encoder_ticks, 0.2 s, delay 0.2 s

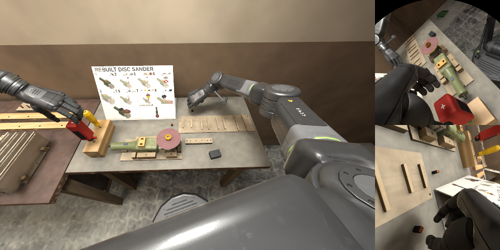R joints 70 35 -88 49 130 -56 -120, 598 -224 58, 41 11 -91, -25 97 0, 13, tips 15 27 124, 15 66 125, 6 43 74, -10 40 66, -22 39 60. L joints 72 45 -52 62 105 -108 -89, 493 318 251, 0 0 -100, 35 94 0, 62, tips 15 -8 124, 21 -85 125, 4 -86 125, -12 -86 122, -28 -88 109. Torso joints 357. Base. Head -17 53. Camera 66 -22 640, 56 -18 -81, -30 -95 0
2843,2448,1042,2604,3530,1406,682,13,15,27,124,15,66,125,6,43,74,-10,40,66,-22,39,60,2873,2556,1457,2752,3240,815,1033,62,15,-8,124,21,-85,125,4,-86,125,-12,-86,122,-28,-88,109,357,0,0,2048,1850,2657

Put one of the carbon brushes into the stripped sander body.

2808,2376,1054,2462,3559,1360,568,13,15,27,124,15,66,126,6,43,74,-10,40,66,-21,39,60,2872,2557,1457,2754,3240,816,1034,62,16,-8,124,21,-86,125,4,-86,125,-12,-86,122,-28,-87,109,357,0,0,2048,1851,2656
